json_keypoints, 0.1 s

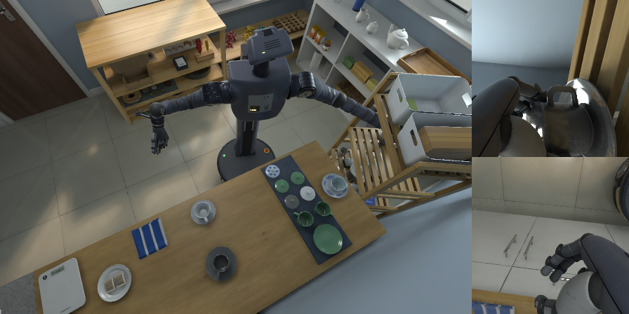R 230 -570 152, 91 -26 -33, -32 8 -94, 24, tips 15 27 124, 23 67 125, 6 66 125, -10 40 66, -22 39 60. L 233 887 12, -45 43 -78, -61 -79 -9, 68, tips 16 -8 124, 21 -91 127, 4 -92 126, -12 -90 122, -27 -90 109. Base. Camera 849 -231 1201, -45 7 -89, 13 99 1
{"right": {"points": [120.8, -539.6, 191.0, 236.9, -572.2, 172.5, 222.9, -568.5, 130.7], "thumb": [15.0, 27.2, 124.2], "index": [23.4, 66.7, 125.1], "middle": [6.5, 66.3, 125.2], "ring": [-9.7, 40.4, 65.5], "little": [-21.5, 39.3, 59.7]}, "left": {"points": [286.7, 834.7, 105.7, 206.6, 851.9, 7.6, 260.0, 921.7, 15.9], "thumb": [15.6, -8.2, 124.5], "index": [21.0, -91.2, 127.0], "middle": [4.5, -91.8, 125.6], "ring": [-12.2, -90.4, 122.1], "little": [-27.2, -90.2, 108.9]}, "base": [0.0, 0.0, 0.000]}

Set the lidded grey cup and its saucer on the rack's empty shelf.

{"right": {"points": [120.7, -539.8, 191.0, 236.9, -572.4, 172.6, 222.8, -568.7, 130.6], "thumb": [15.3, 27.8, 124.2], "middle": [6.5, 66.7, 125.1], "ring": [-9.8, 40.3, 65.3], "little": [-21.3, 39.3, 59.7]}, "left": {"points": [286.6, 834.4, 105.8, 205.0, 849.7, 7.4, 261.6, 923.6, 16.3], "thumb": [15.6, -5.2, 124.5], "index": [21.0, -95.2, 127.0], "middle": [4.5, -94.8, 125.6], "ring": [-12.2, -94.4, 122.1], "little": [-27.2, -94.2, 107.9]}}
